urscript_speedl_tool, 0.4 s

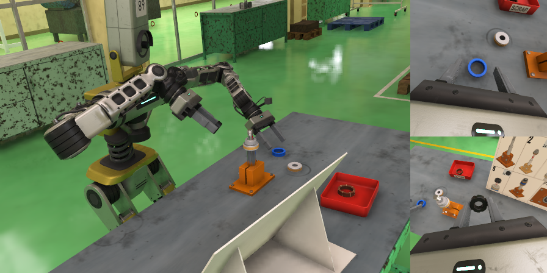R -10 397 964, 72 65 -24, -21 -13 -97, 37. L 211 618 1291, 52 67 -54, -72 0 -69, 73. Base. Camera 663, -4 40 91, 100 9 0

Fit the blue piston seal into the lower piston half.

speedl(in_tool([0.000, 0.000, 0.000, 0.00, 0.00, 0.00]), a=5) # right
rq_move(192) # right
speedl(in_tool([-0.027, 0.001, 0.059, 0.00, 0.00, 0.00]), a=5) # left
rq_move(87) # left
set_base([0.000, 0.000, 0.000])
